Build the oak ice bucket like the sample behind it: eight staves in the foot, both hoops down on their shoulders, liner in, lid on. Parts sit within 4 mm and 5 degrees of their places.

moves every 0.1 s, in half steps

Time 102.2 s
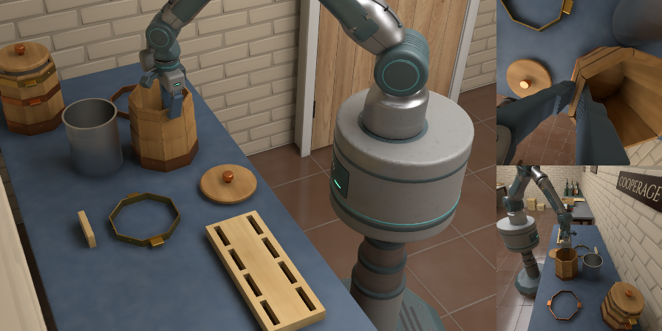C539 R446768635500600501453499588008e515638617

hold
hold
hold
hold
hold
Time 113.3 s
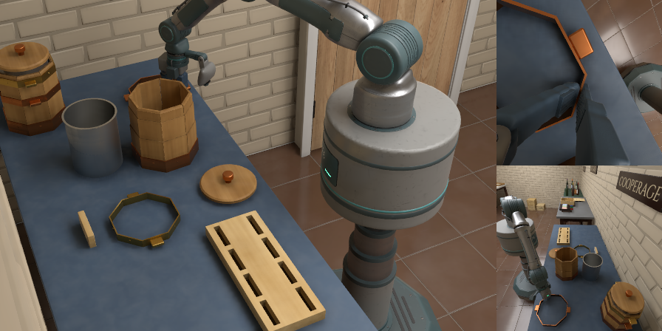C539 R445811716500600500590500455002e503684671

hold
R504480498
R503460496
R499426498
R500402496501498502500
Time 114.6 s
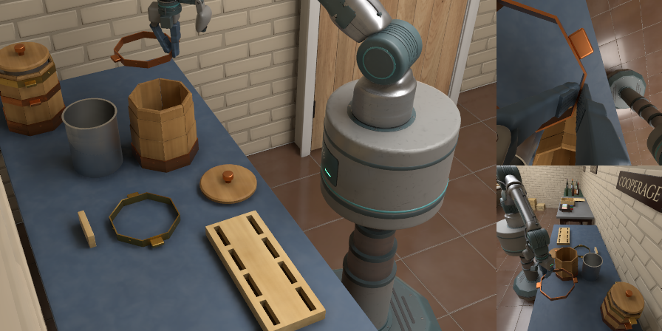C539 R443760703501600500598499479002e513648657

R506446409500480502500
R522454401500478502500
R540470398500478502500
R552482397498478500500
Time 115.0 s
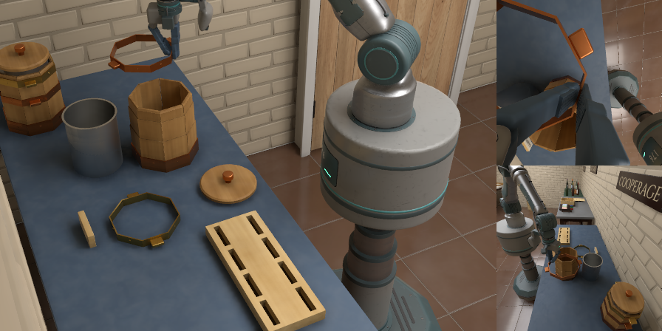C539 R446751683500600501600500495002e519635644

R556492402498480500500
R552496406498480500500
R543500416498486500500
R530504426
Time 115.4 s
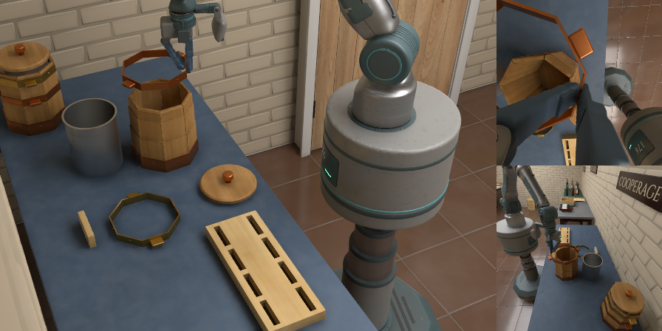C539 R456751663501600501600499509002e526625635

R518512443500498502500
R512520457
R509518473
R506514483
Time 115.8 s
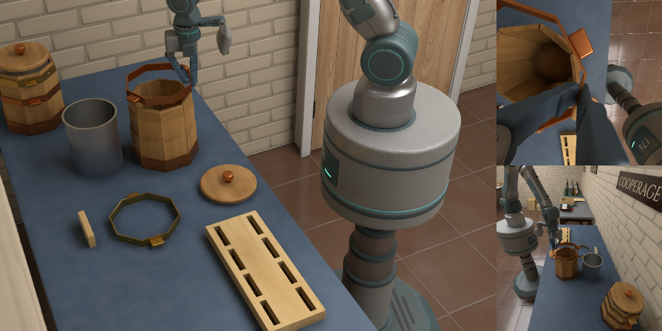C539 R459755654501600501599499510002e526624631

hold
hold
hold
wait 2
R502496498500500504500
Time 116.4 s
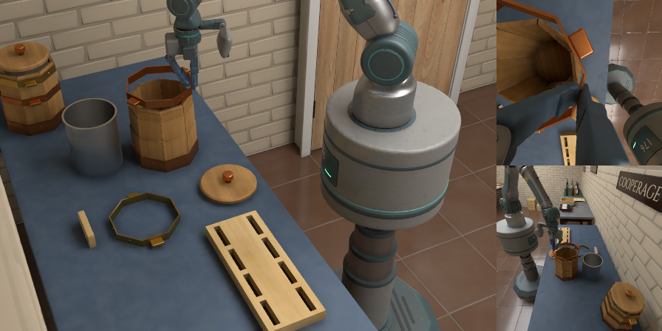C539 R459756653501600500599499510002e525625630

hold
hold
hold
R500508498
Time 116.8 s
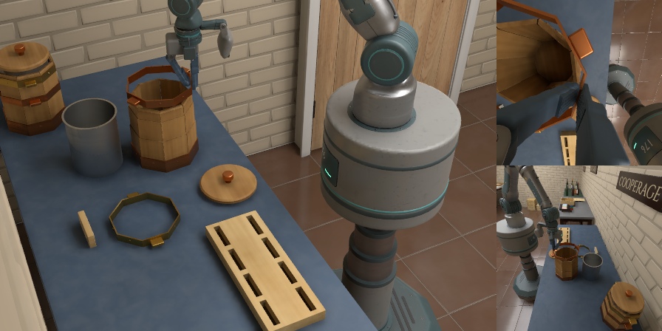C539 R459756653500600500599500510002e525625630

R500518498500500504500
R500518498
R502510498
R502502498
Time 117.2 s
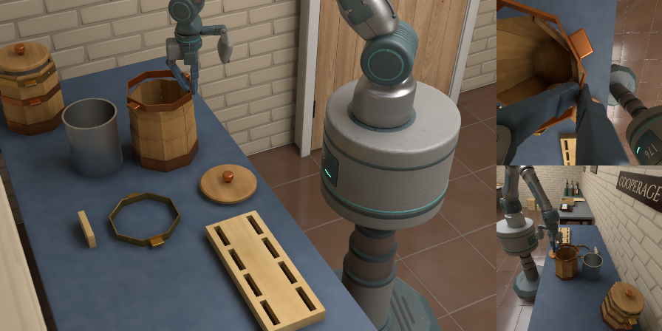C539 R459760653499600500599501510002e523626631

hold
hold
R502498498500500500514
hold
hold
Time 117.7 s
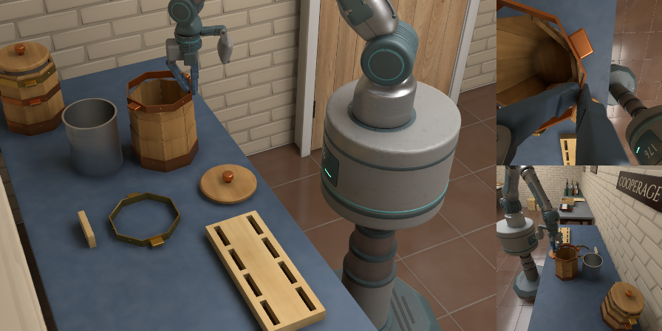C539 R459760653500600500599500510003e523626631

hold
hold
hold
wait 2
R504494498
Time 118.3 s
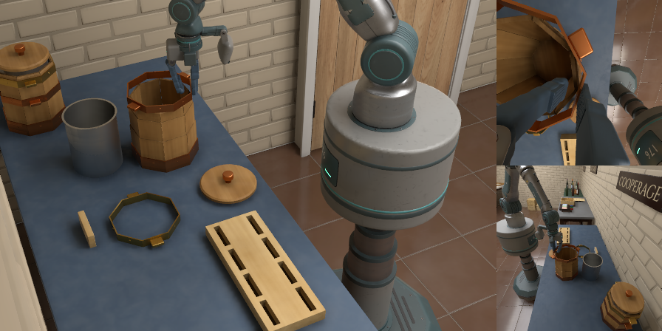C539 R459760653499600500599501510020e523626631

R508490499
R508476499
R506462501500502500500
R505456507500512500500
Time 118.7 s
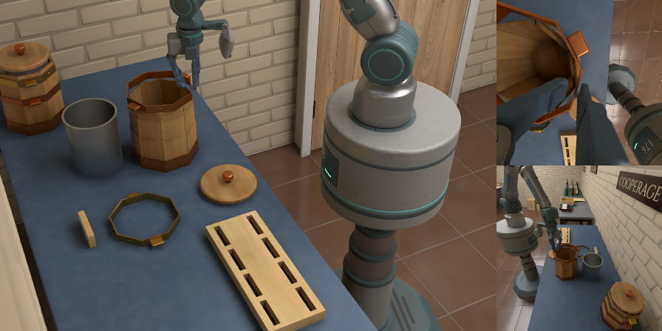C539 R460755653499600500600501509020e526624631

R506460517500524500526
R504470528500540500500
R501482536500554500500
R501492540500562500500
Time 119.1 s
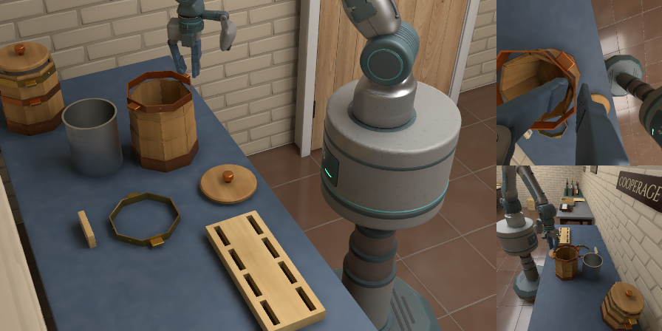C539 R460750660499600500597501476020e529622632

R501498540500562500500
R502506539500560500500
R500514535500556500500
R500528523501536502500
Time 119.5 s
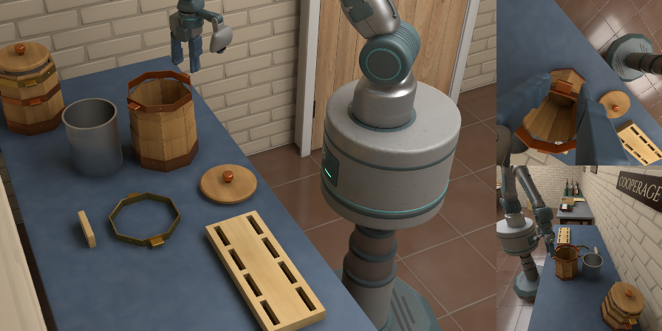C539 R460752668499600500579501438046e527625637

R500540510
R498544501
R494540499500500500500
R493530498
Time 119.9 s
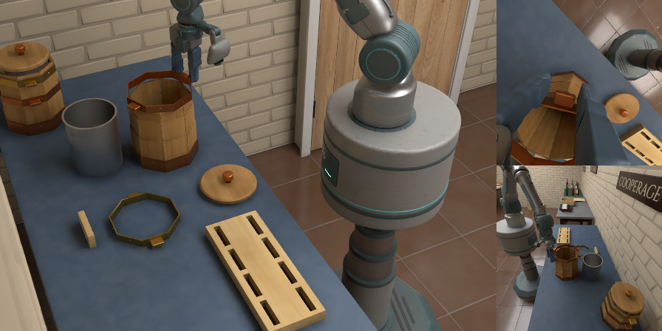C539 R459762669499600500577501436046e523629639

R492518496
R493506495
R495500494501500502460
R498498494501500502460
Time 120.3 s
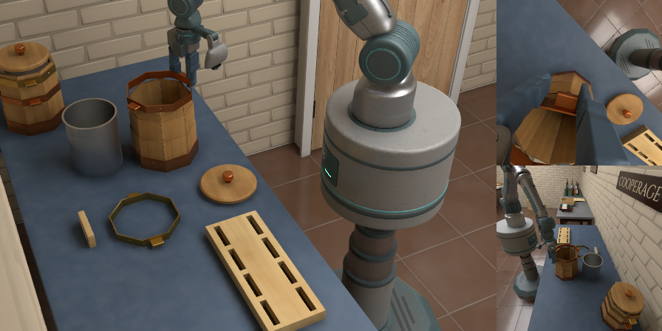C539 R457764668499600501577501436046e520631640

R500498497500500500460
R502496499500500500460
R502496499500500500471
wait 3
R503494497498500501500
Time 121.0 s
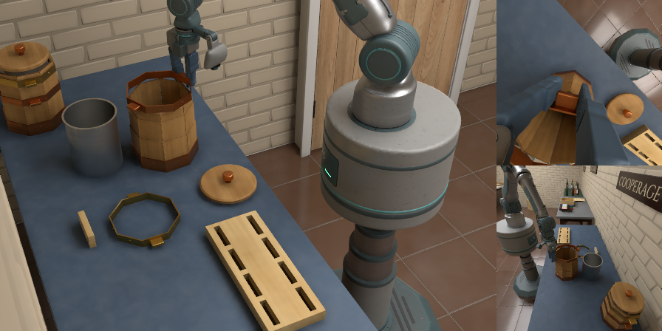C539 R457764668499600501577501436029e520631639

R502492499496498501500
R502486499494498502500
R502482499
R503480497
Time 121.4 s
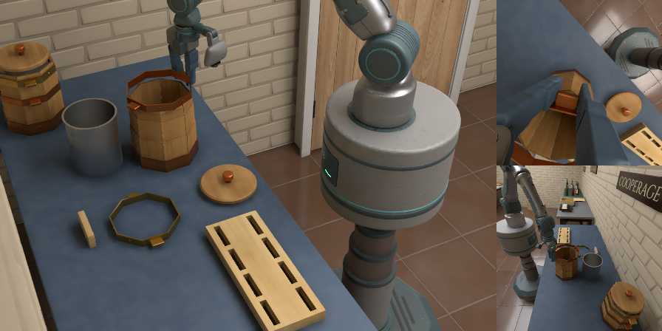C539 R457762668499600498578500437029e521631640

R503480497497500503500
R504484499
hold
hold
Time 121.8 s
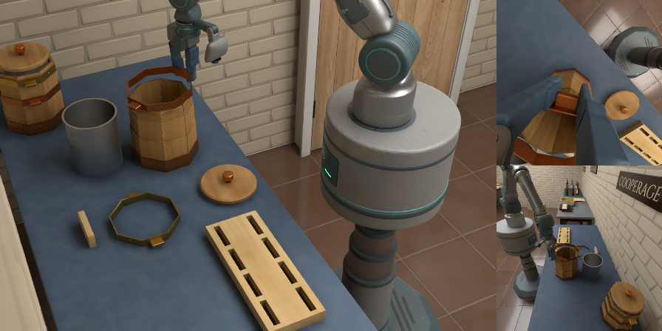C539 R457760668498600498578500437029e522630640

R502494499
hold
hold
R503494497
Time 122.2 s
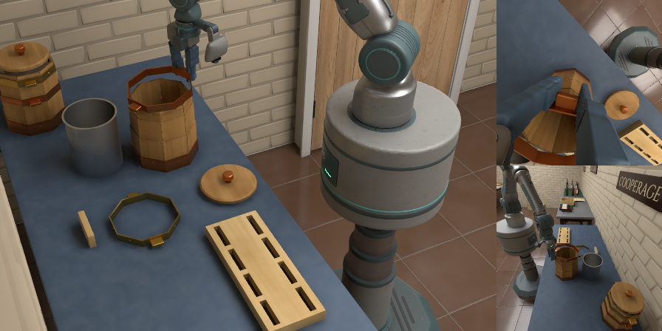C539 R457760668498600497578500437029e522630640

R503492497
R502490496
R500488497
R502488499
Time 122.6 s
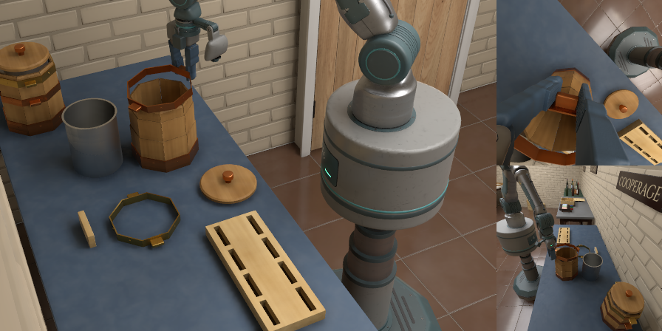C539 R457758668498600498578500437029e523629639

R502490499
R503492497
hold
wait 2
R499496498
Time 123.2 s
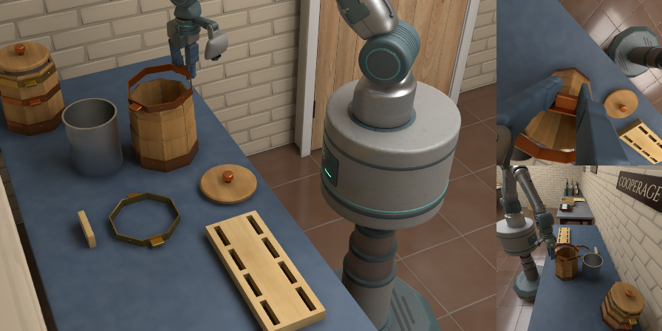C539 R457758668498600497577500437029e523629639

hold
R499496498
hold
R500500497
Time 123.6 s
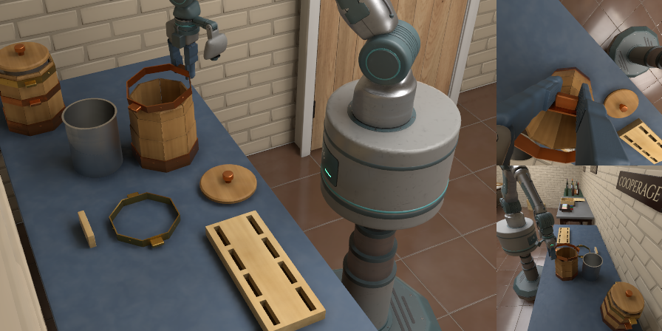C539 R456758668498600497578500437029e523629639

R502506499
R503512500
R503514500
R504514499
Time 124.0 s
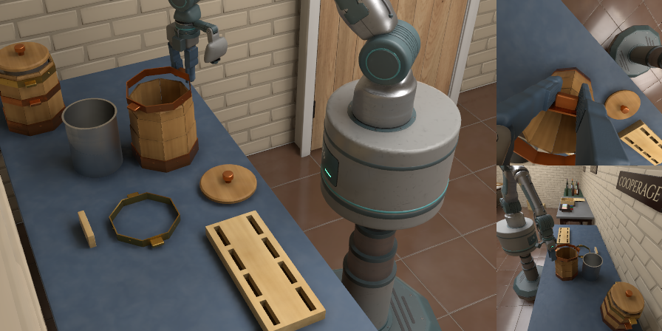C539 R456761668498600497578500437029e522630640

R504512499
R503510500
R502510499
R502504499502502499500
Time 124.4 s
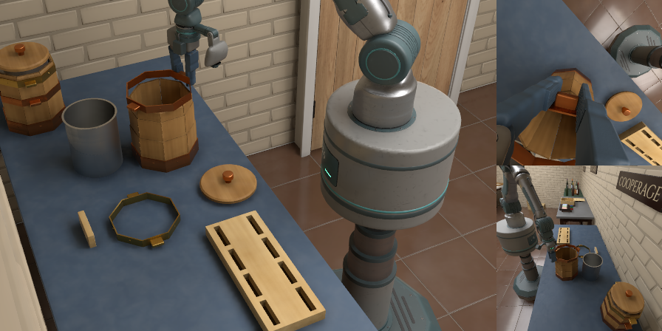C539 R456764668497600497578500437029e521631641

hold
hold
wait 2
R503494497
R503498500500500503500
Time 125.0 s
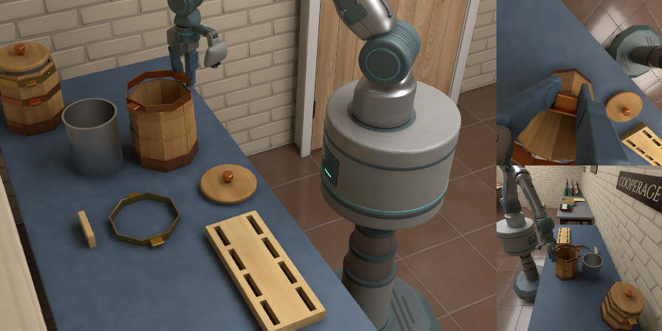C539 R457764668498600497577500437029e520632641

R503502500498498504500
R503502500
R502500499
hold
hold
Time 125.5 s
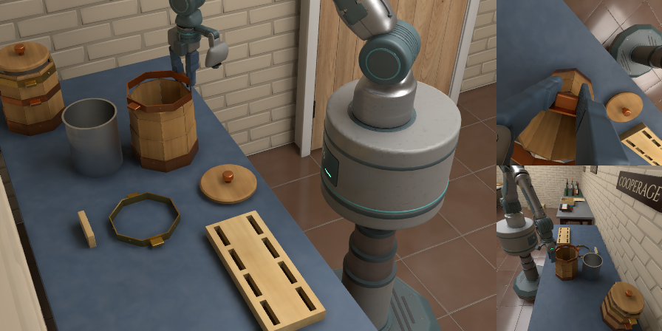C539 R457764669497600496578500437029e520632641

R502502499498498501517
hold
R502500499500500500500
hold
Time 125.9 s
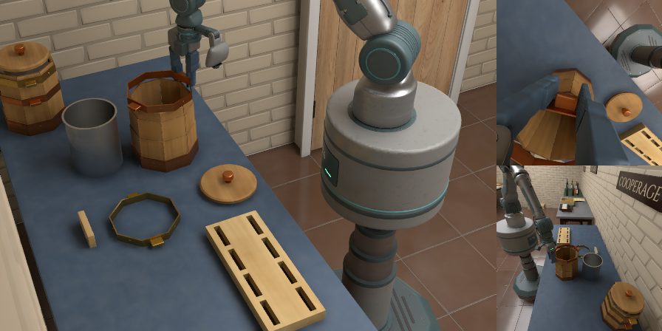C539 R457765669496600496578500438042e520632642

R503498498
hold
hold
hold
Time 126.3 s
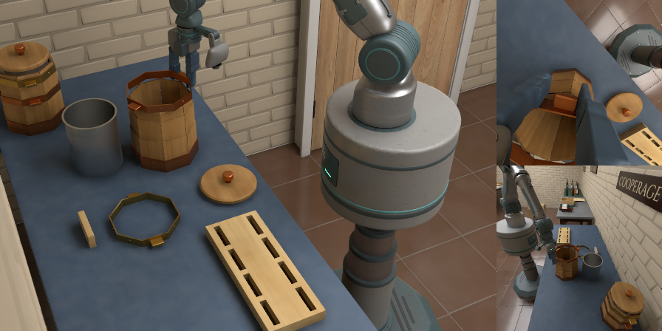C539 R457765669496600496578500438046e520632642

R506494501
R510490503
R512482503
R512472503
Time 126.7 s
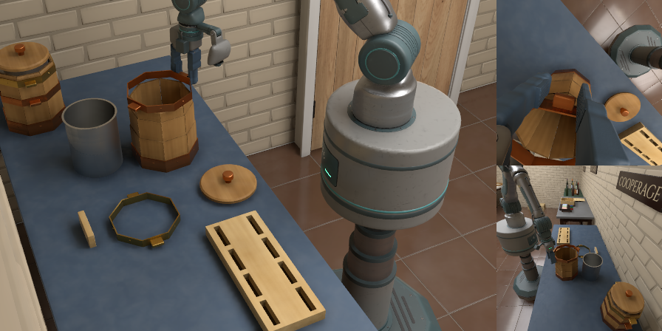C539 R458762670496600496578500438046e522631642

R510456503501502502500
R506444501502504503500
R495436497504506505500
R480438491505510509500
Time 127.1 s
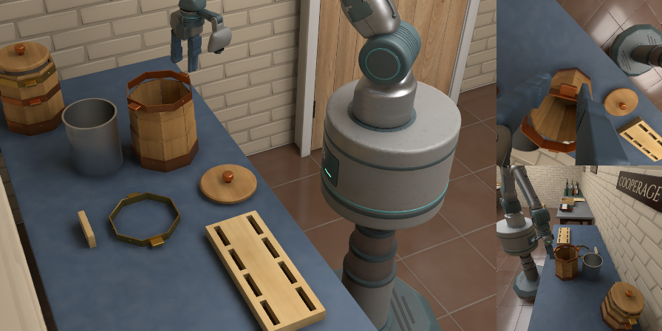C539 R458751670493600498576504435046e528625639

R453450481507520518500
R430464471508526525477
R408478457506530530500
R396486446503534537500
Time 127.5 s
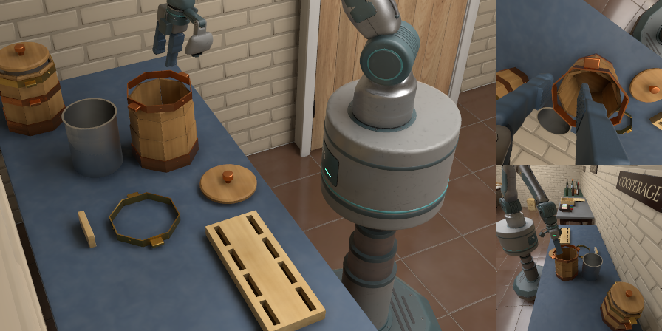C539 R441744663475597506559520422034e529623633

R397490439499536541500
R403488433494536544500
R409486424488534545500
R417484417482530545500
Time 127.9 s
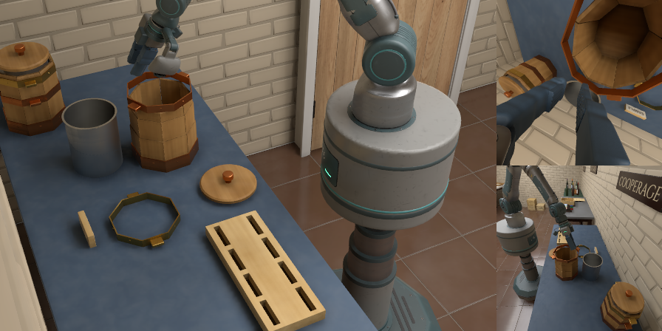C539 R420743648449586511529529409023e525624626

R434484424481524540500
R450486437483518532500
R459488442482516527500
R457488431476518530500
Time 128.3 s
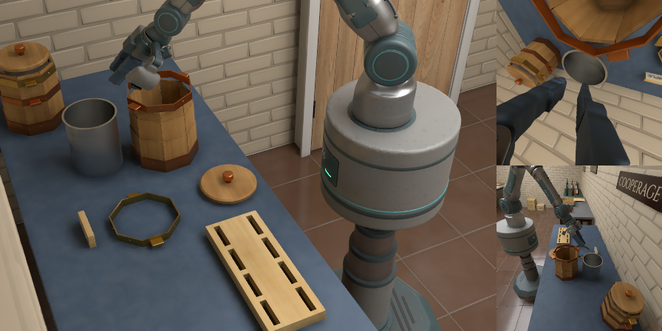C539 R410740637434575510511523403023e522626620

R451484411466522535500
R453482400457524539500
R462482403452528537500
R472484418448530536500
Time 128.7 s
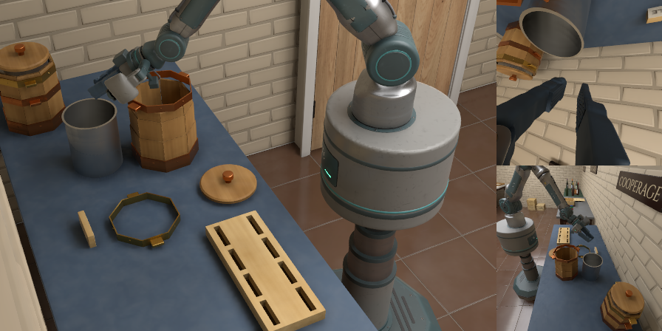C539 R399737616417555504488489401023e517629613

R480486434445534532500
R488492451445538530500
R497496467445542529500
R507502482446544528500
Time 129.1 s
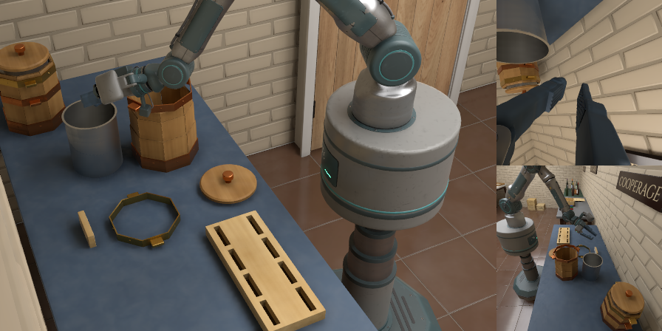C539 R397736606408538511468447422023e513633605

R515504497447546529500
R525510506451548529500
R535514513453550530500
R546516516456550532500
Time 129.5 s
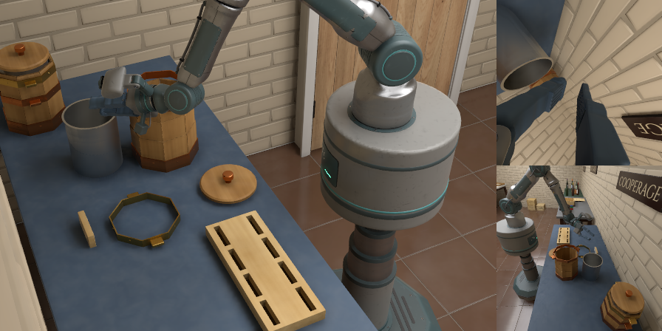C539 R402739608409526532462417460023e509638597

R557516519460548535500
R564518517464544540500
R569520516470540541500
R565522516478532539500
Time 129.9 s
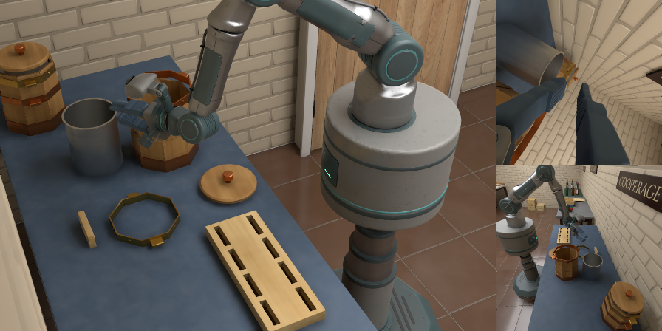C539 R416743611417512554481402492023e505645588

R559524519485522534500
R548530526490514528500
R536536534494508519500
R523538535498504511500
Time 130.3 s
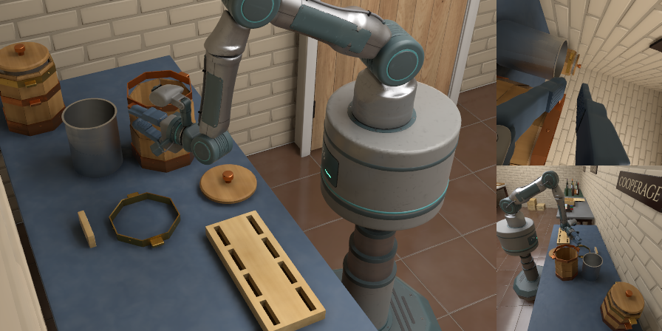C539 R425750617421501561498400500023e500655584

R515532534499502506500
R509522526
R506512515
R504506509
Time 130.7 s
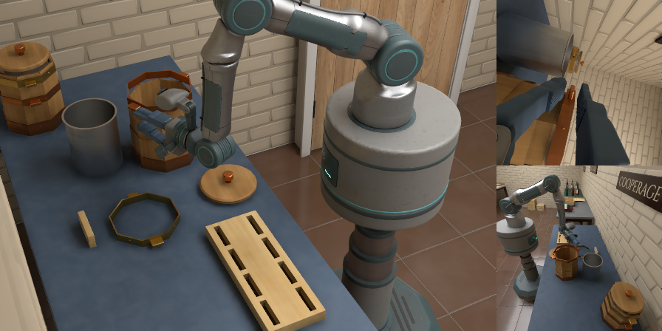C539 R426755621421500561500400500023e496661586

hold
hold
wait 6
R502498503
hold
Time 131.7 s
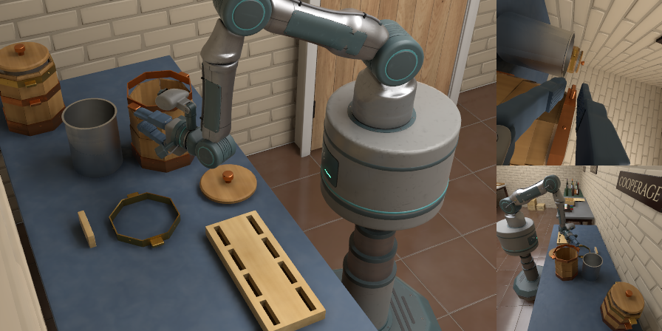C539 R426755622421500561500400500023e496661586

hold
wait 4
R496498508
R492498516501500502500
R485498524
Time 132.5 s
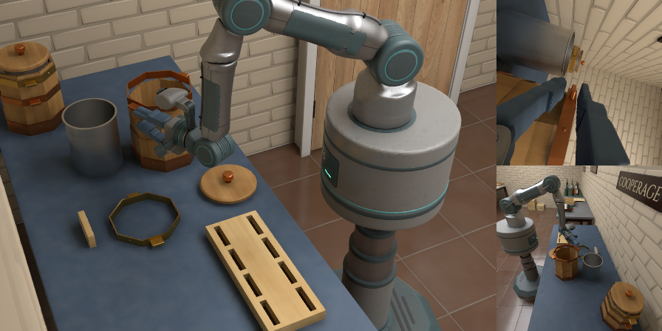C539 R425755623421500561500400500023e495662588

R481498527
R480498530
R482500526
R486500521
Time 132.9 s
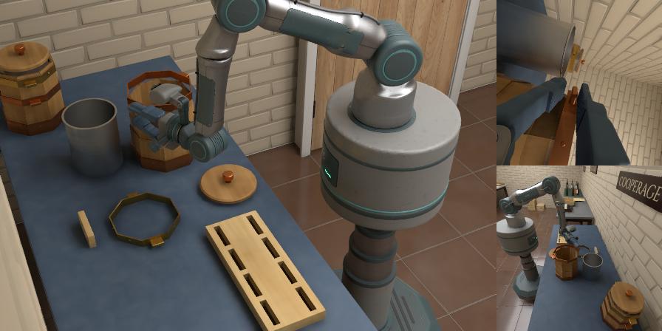C539 R421756629421500561500400500023e493663593

R490500513
R496498508
R501498504
hold
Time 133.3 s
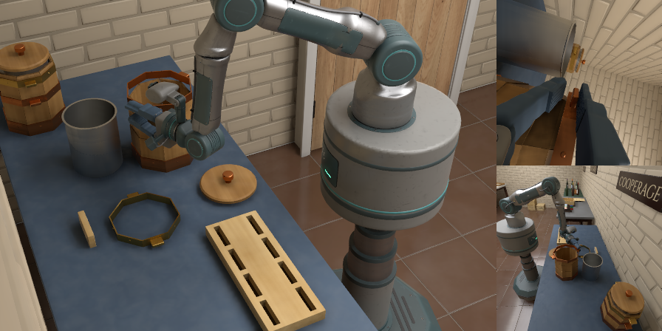C539 R419756631421500561500400500023e493663595

hold
R501498502500500500477
hold
hold
hold
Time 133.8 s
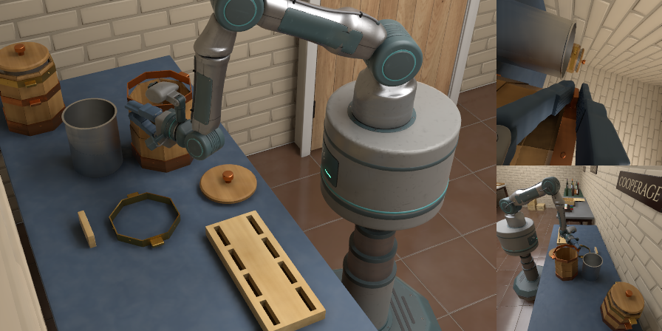C539 R419756631421500561500400500010e493663595

hold
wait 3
R503494500
R503492500
R503486500
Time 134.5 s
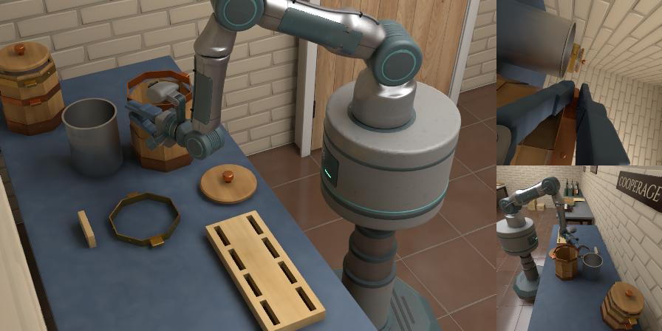C539 R419756631421500561500400500009e493663595

R502482499
R502482499
R503484500
R503484500
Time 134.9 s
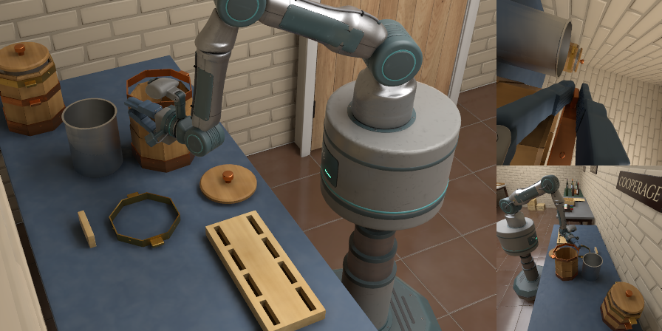C539 R419753631421500561501400501010e494660595

R501486502
hold
hold
hold
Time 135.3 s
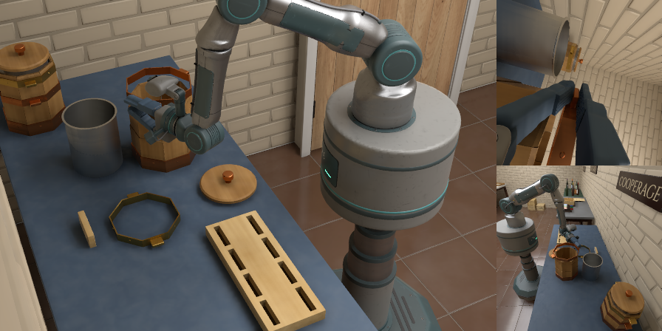C539 R419752631421500561501400501010e495659595

R506492498503494500500
R511490494503488500500
R517490490503480500500
R521492485503474501500
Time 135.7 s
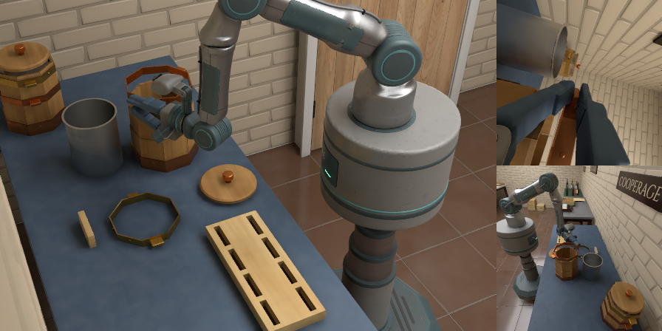C539 R421751629415499552501400500010e495658597

R526494486502468499500
R530492483502466499500
R533494486502464499500
R533496487502464499500
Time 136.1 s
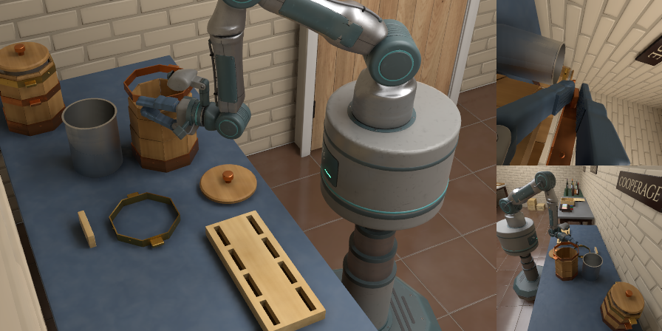C539 R428750626404500528501400501010e495655606

R535496491502462499500
R537494491504462499500
R538494495504462501500
R536496496502462502500
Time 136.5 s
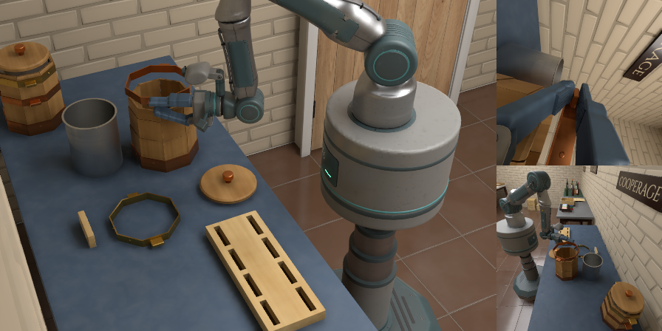C539 R434750624400500504500400501010e496655621

R536498501502462500500
R538498503502462500500
R538498506504462500500
R535500508504464501500
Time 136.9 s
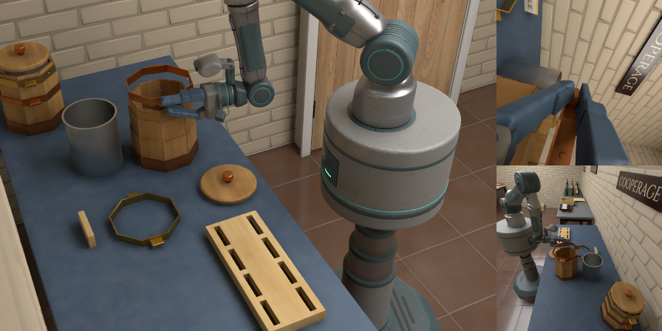C539 R442750625404500474500400501010e500655641

R531498508504466501500
R529498509504470501500
R522498509504476501500
R515498507502484501500
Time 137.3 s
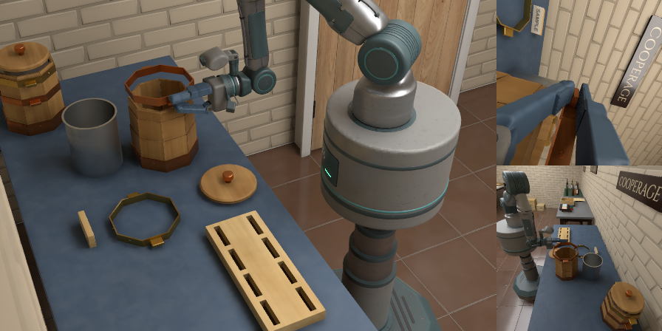C539 R448750627411500455500400501010e506655654

R507498504
R504498500504498502500
hold
hold
E498502
